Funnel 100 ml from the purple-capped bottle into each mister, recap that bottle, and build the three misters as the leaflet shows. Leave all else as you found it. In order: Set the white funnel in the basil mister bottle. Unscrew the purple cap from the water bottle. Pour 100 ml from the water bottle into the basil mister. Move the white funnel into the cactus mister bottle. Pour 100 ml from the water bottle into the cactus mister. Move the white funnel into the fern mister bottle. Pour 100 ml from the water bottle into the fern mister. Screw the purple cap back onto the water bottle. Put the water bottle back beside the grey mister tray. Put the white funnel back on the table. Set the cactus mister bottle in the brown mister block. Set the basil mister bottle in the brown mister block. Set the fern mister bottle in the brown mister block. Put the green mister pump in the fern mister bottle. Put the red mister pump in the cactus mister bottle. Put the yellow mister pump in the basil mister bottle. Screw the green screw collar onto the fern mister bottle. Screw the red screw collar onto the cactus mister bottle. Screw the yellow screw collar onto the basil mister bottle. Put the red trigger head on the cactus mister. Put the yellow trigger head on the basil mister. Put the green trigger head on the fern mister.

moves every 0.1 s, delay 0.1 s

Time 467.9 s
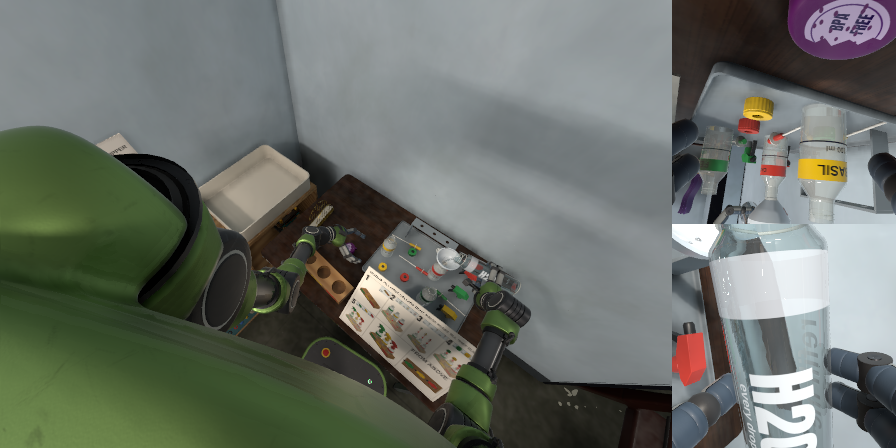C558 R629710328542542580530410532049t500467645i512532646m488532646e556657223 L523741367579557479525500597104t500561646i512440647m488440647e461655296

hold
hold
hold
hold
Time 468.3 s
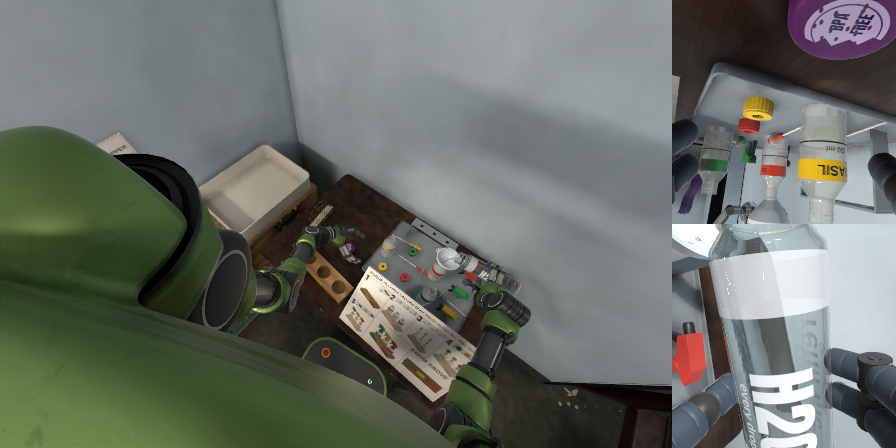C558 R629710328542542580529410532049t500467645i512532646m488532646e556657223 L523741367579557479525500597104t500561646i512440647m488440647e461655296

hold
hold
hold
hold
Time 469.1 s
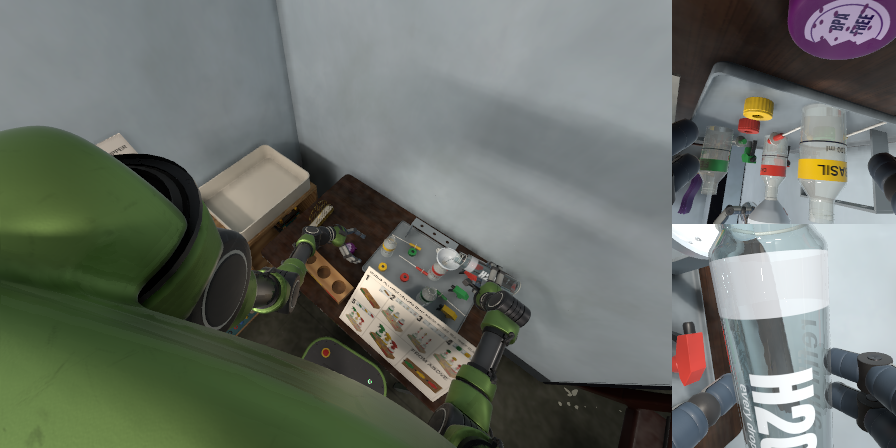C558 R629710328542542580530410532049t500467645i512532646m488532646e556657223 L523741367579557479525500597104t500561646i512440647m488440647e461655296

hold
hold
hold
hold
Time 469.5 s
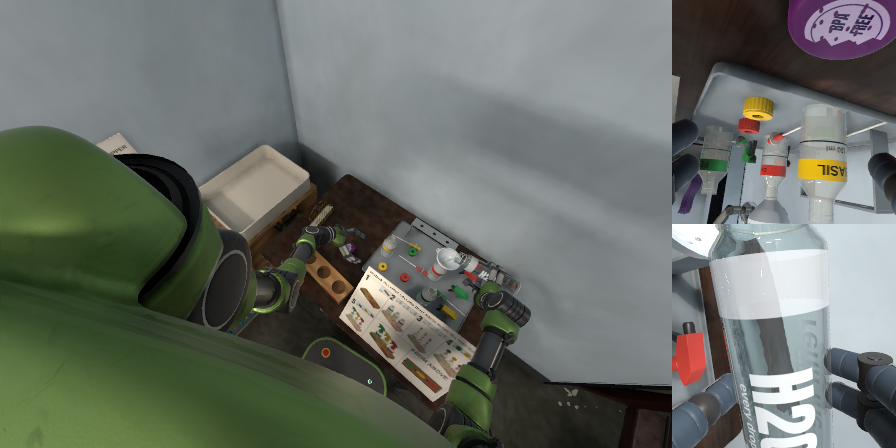C558 R629710328542542580529410532049t500467645i512532646m488532646e556657223 L523741367579557479525500597104t500561646i512440647m488440647e461655296

hold
hold
hold
hold
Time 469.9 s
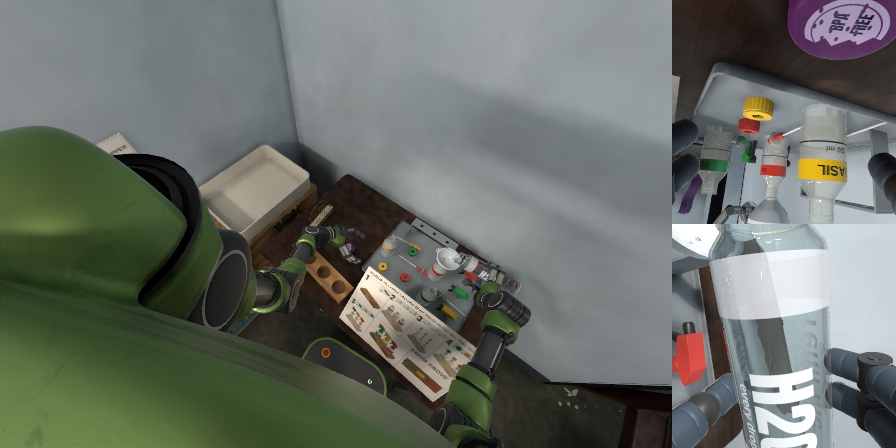C558 R629710328542542580529410532049t500467645i512532646m488532646e556657223 L523741367579557479525500597104t500561646i512440647m488440647e461655296

hold
hold
hold
hold
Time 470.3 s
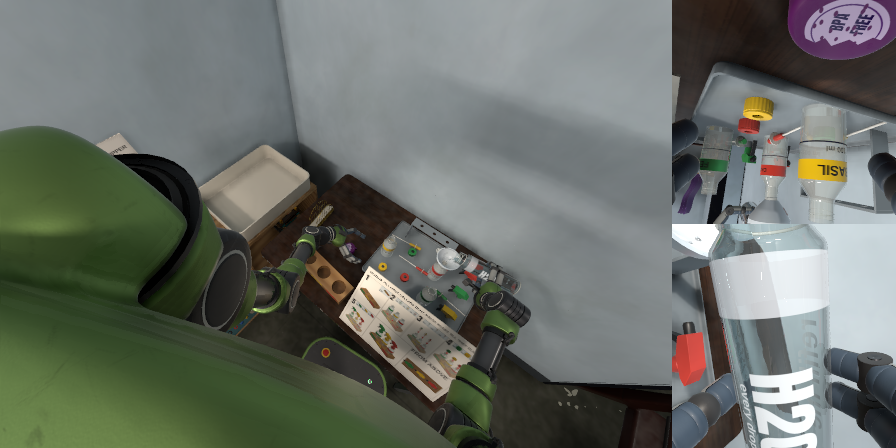C558 R629710328542542580529410532049t500467645i512532646m488532646e556657223 L523741367579557479525500597104t500561646i512440647m488440647e461655296

hold
hold
hold
hold
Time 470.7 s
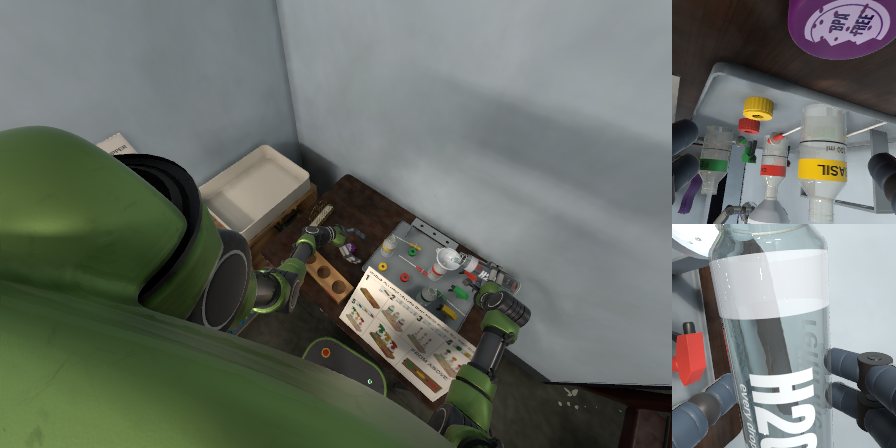C558 R629710328542542580529410532049t500467645i512532646m488532646e556657223 L523741367579557479525500597104t500561646i512440647m488440647e461655296

hold
hold
hold
hold
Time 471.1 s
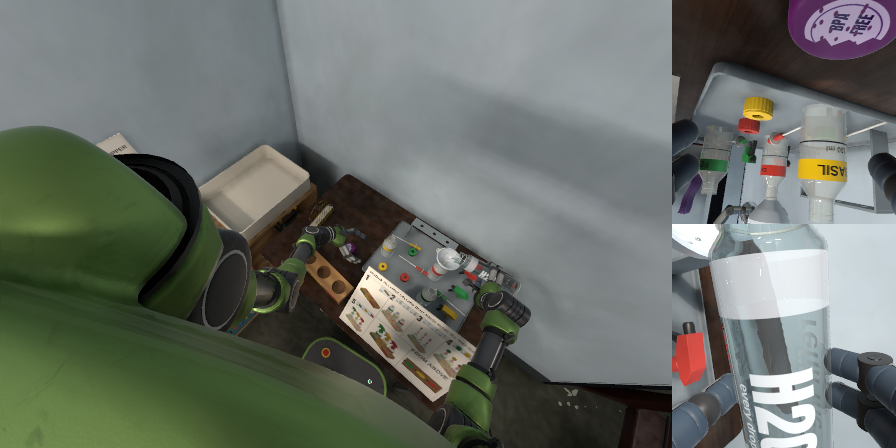C558 R629710328542542580529410532049t500467645i512532646m488532646e556657223 L523741367579557479525500597104t500561646i512440647m488440647e461655296

hold
R500500499501500502500
R500503498503500505500
R500505498505500509500
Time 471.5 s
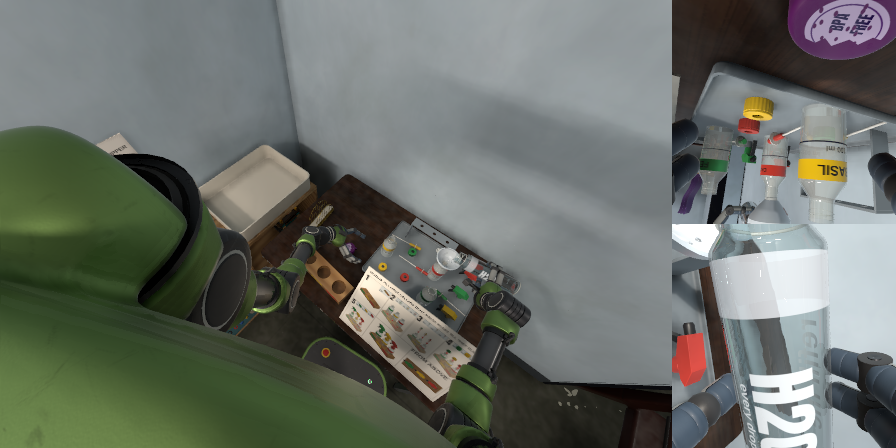C558 R629710328542542580530410531049t500467645i512532646m488532646e556657223 L523741367579557479525500597104t500561646i512440647m488440647e461655296

R500508498507500511500
R500509499509500514500
R500511499509500516500
R500508500507500513500
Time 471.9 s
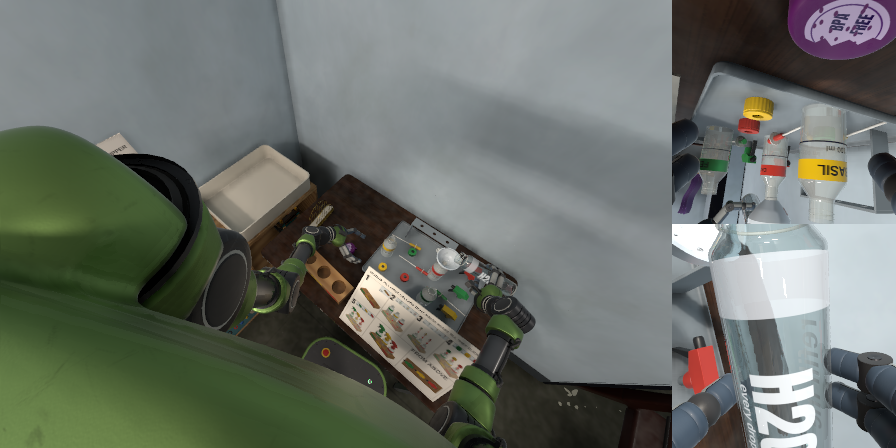C558 R629713328537541584542412525049t500467645i512532646m488532646e558657224 L523741367579557479525500597104t500561646i512440647m488440647e461655296

hold
R499501499
hold
hold
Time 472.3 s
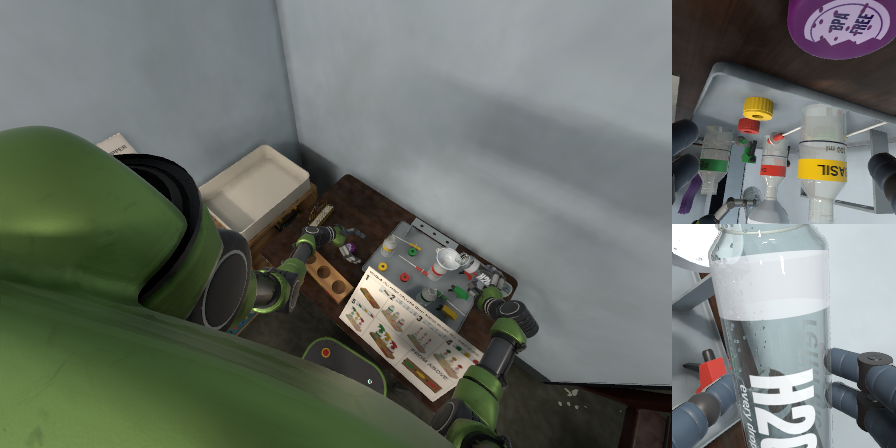C558 R629715328533540585550416521049t500467645i512532646m488532646e559657225 L523741367579557479525500597104t500561646i512440647m488440647e461655296

hold
hold
hold
hold
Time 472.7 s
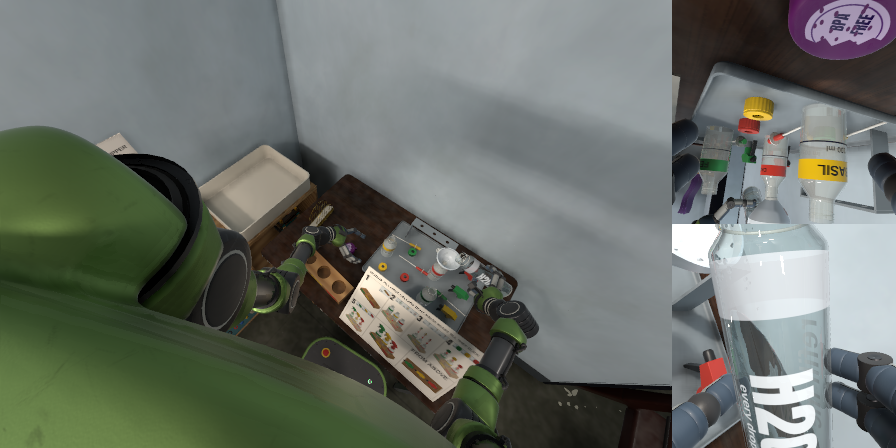C558 R629715328533540585550416521049t500467645i512532646m488532646e560657225 L523741367579557479525500597104t500561646i512440647m488440647e461655296

hold
hold
hold
hold
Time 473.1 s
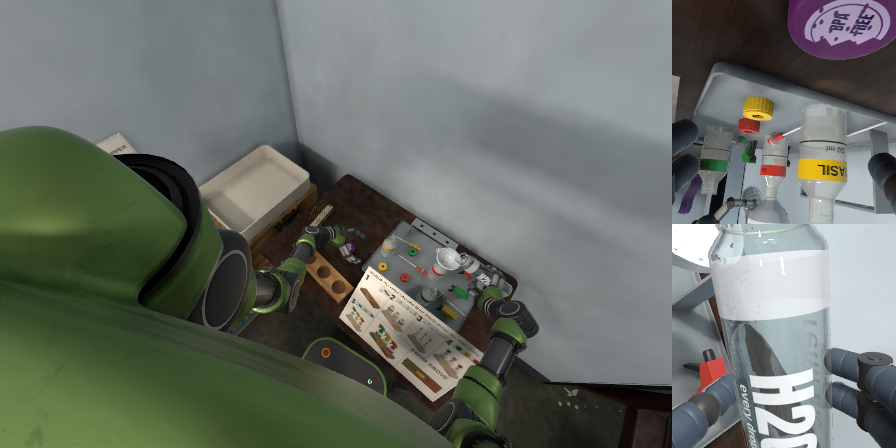C558 R629715328533540585550416521049t500467645i512532646m488532646e560657225 L523741367579557479525500597104t500561646i512440647m488440647e461655296

hold
hold
hold
hold
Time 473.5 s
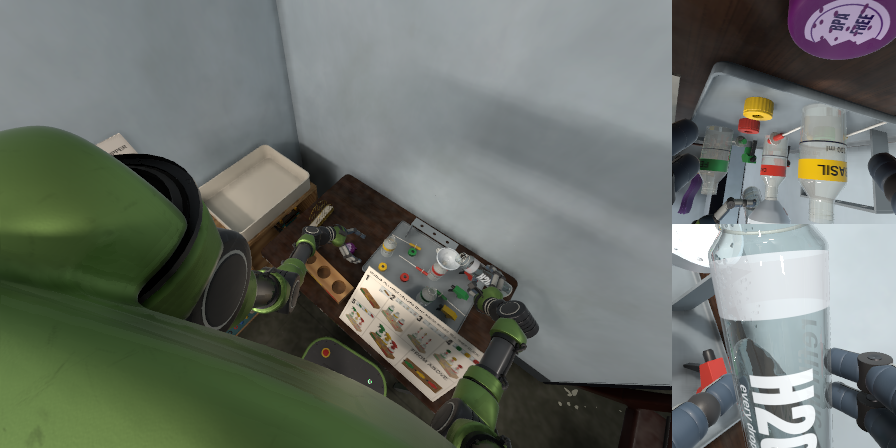C558 R629715328533540585550416521049t500467645i512532646m488532646e560657225 L523741367579557479525500597104t500561646i512440647m488440647e461655296

hold
hold
R501499498 L501499499
R508499494 L510495499501503501500
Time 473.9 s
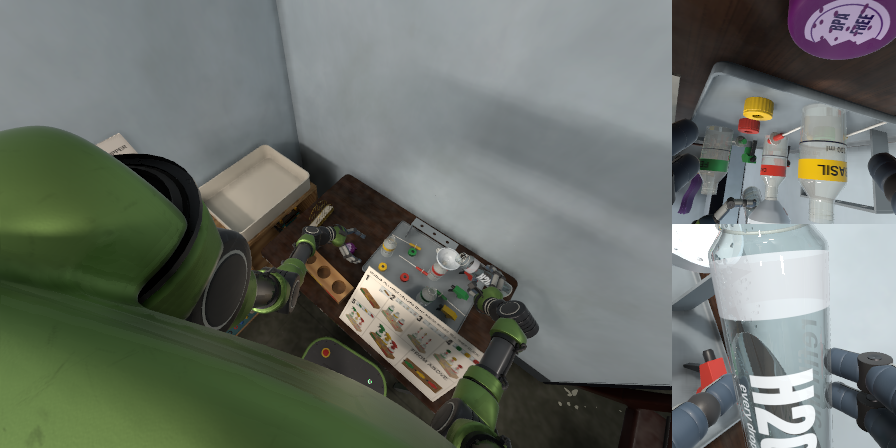C558 R629715328533540585550416521049t500467645i512532646m488532646e560657225 L523741367579557479525500597104t500561646i512440647m488440647e461655296

R517499489 L522489499502506503500
R531498481 L541477504505516509500
R541499475 L558467509509525515500
R542499475 L571457513513533521500
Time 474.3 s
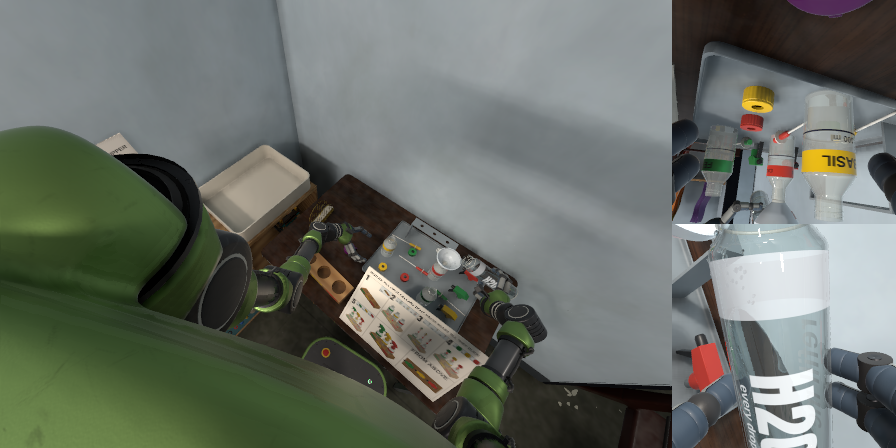C558 R637714324533540585550416520049t500467645i512532646m488532646e563657226 L533736368571564471538499592104t500561646i512440647m488440647e465654299

R536499478 L576452513516537525500
R523499486 L578448507519537526500
L579447499520535525500
R503498496 L578447488521531523500
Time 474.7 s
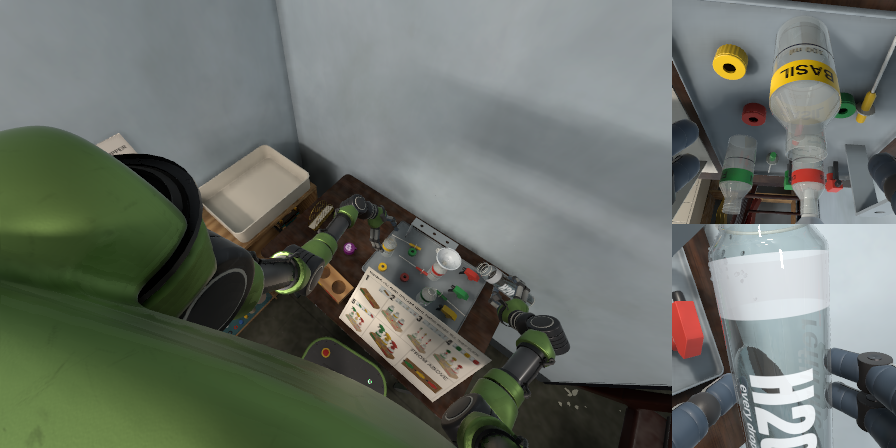C558 R646715318533540586550416521049t500467645i512532646m488532646e566656227 L556722371537585463572499570104t500561646i512440647m488440647e479647309

L578449478521527520500
R499498498 L576453468521523516500
L574457460520521512500
L571464453519519509500
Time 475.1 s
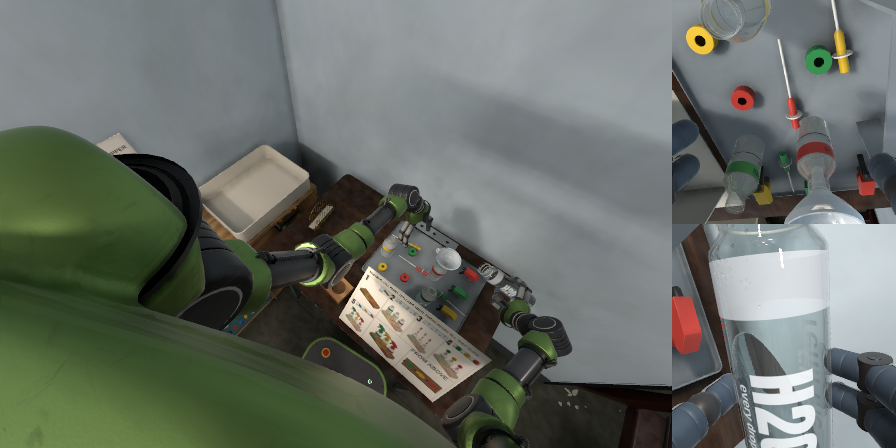C558 R646715318533540585550416520049t500467645i512532646m488532646e566656227 L577709365513596475587501550104t500561646i512440647m488440647e492642310

L567472450518518507500
L556485452516515505500
L543497458513512503500
L526506470510508501500
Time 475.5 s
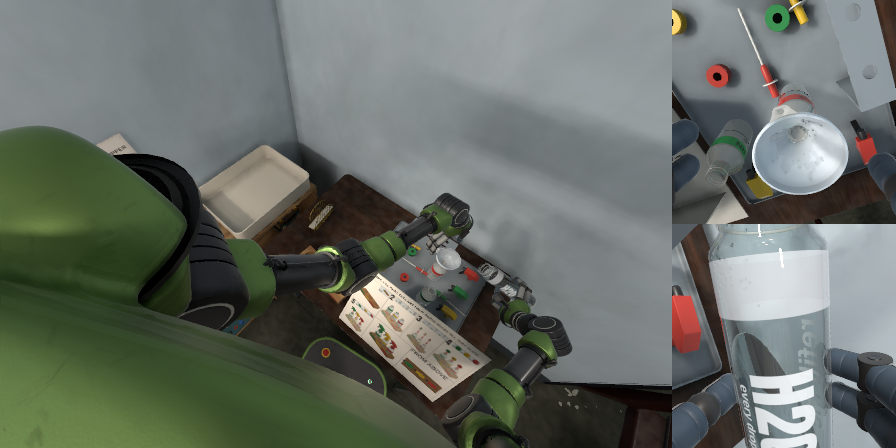C558 R646715318533540585550416520049t500467645i512532646m488532646e566656227 L597701351501600493594501533104t500561646i512440647m488440647e505637304

L514510481506505500500
L505509491
hold
hold
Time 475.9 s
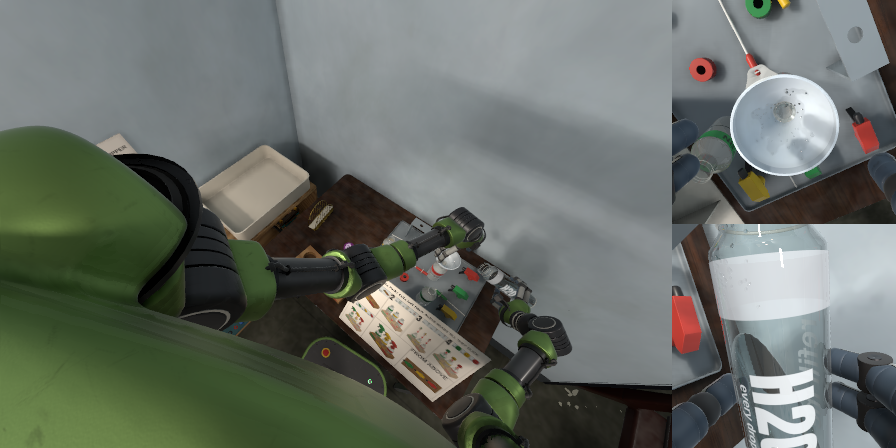C558 R646715318533540585550416520049t500467645i512532646m488532646e566656228 L603704345500600499596500527104t500561646i512440647m488440647e509635301

hold
hold
L498499499
hold
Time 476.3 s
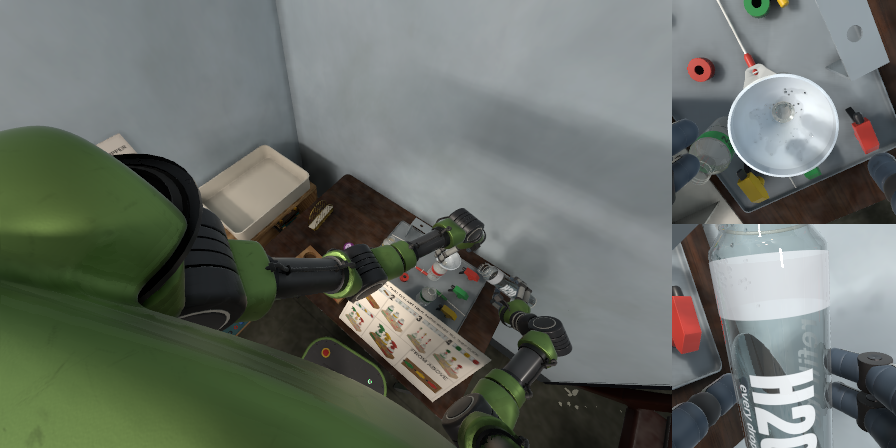C558 R646715318533540585550416520049t500467645i512532646m488532646e566656227 L603705345500600499596500527104t500561646i512440647m488440647e510635300

L497499499
L497499500
L497499500
hold
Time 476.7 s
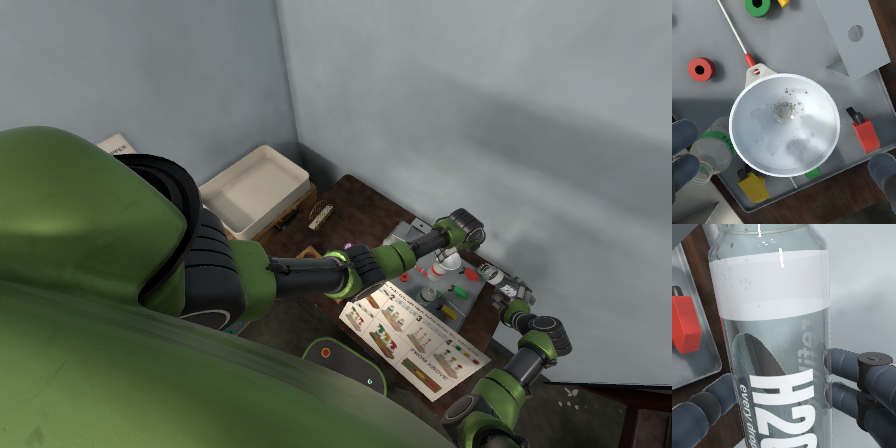C558 R646715318533540585550416520049t500467645i512532646m488532646e566656227 L603705345500600499596500527104t500561646i512440647m488440647e509636300

hold
hold
L498505500
L498512500
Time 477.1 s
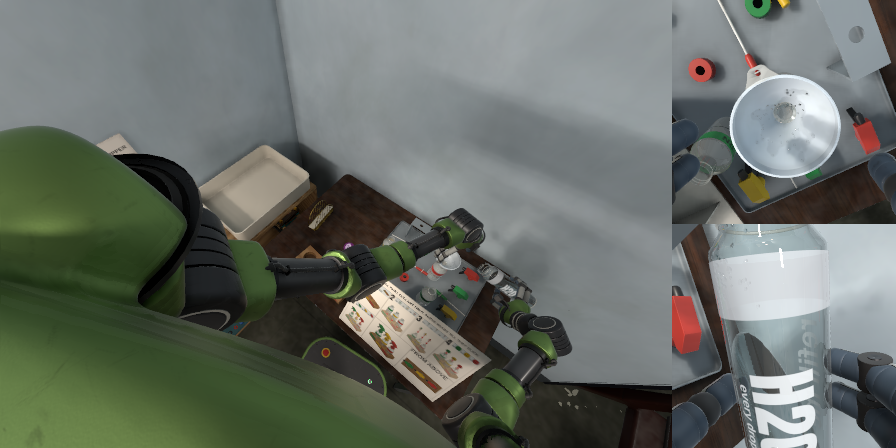C558 R646715318533540585550416520049t500467645i512532646m488532646e566656227 L603705345500600499596500527104t500561646i512440647m488440647e509636300

L498522500501500500500
L498528501
L498526500
L499519500500500500500
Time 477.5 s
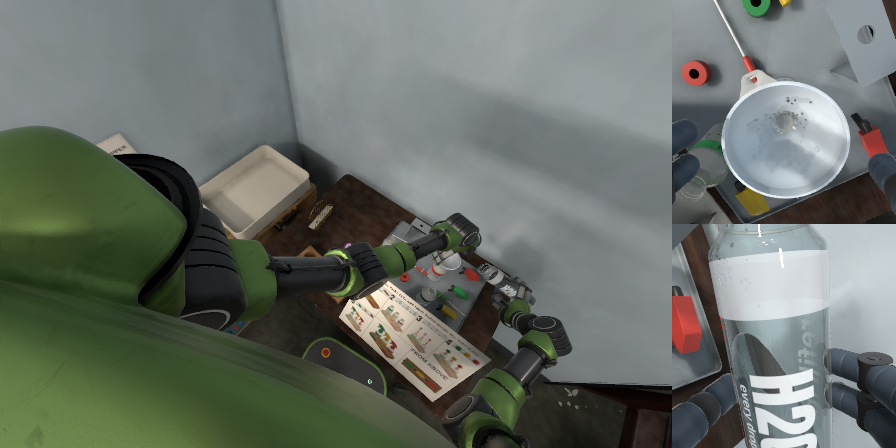C558 R646715318533540585550416520049t500467645i512532646m488532646e566656227 L603713345500600500596500527104t500561646i512440647m488440647e511634301

L498510500
hold
hold
Lt500496500i500503500m500503500
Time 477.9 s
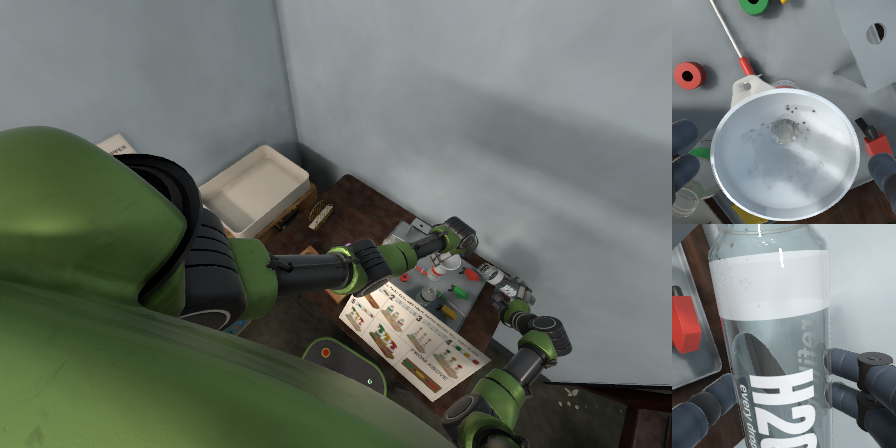C558 R646715318533540585550416520049t500467645i512532646m488532646e566656227 L603716345500600500596500527104t500561646i512440647m488440647e512632302

Lt500495500i500504500m500504500
Li500504500
Lt500495500i500504500m500504500
Lt500495500i500504500m500504500
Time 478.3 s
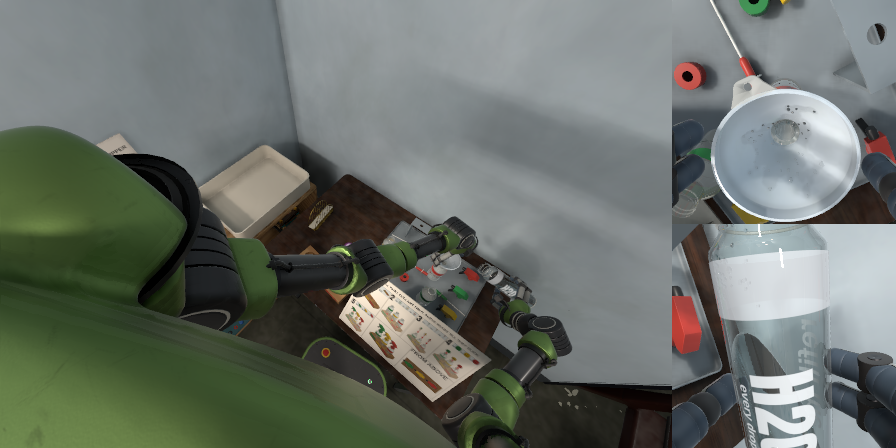C558 R646715318533540585550416520049t500467645i512532646m488532646e566656227 L603716345500600500596500527095t500556646i512444647m488444647e512632302

Lt500495500i500504500m500504500
Lt500495500i500505500m500504500
Lt500495500i500505500m500504500
Lt500495500i500505500m500504500
